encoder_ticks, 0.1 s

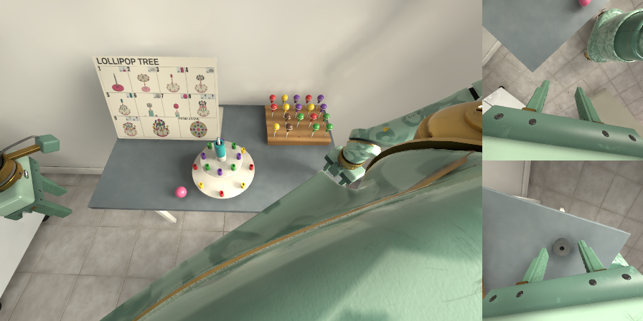R joints 69 93 -129 117 -142 42 -51, 166 -462 28, 0 0 -100, -100 9 0, 56. L joints 102 47 -111 111 115 -88 -1, 432 219 233, 0 0 -100, -100 -2 0, 48. Torso joints 400. Base. Head -33 60. Camera 102 -37 641, 42 -28 -86, -55 -83 0
2839,3110,576,3379,428,2522,1473,56,3214,2584,782,3307,3362,1052,2040,48,400,0,0,2048,1668,2726

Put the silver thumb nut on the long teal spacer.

2826,3080,563,3355,413,2492,1517,56,3214,2585,782,3308,3362,1052,2040,48,400,0,0,2048,1670,2727
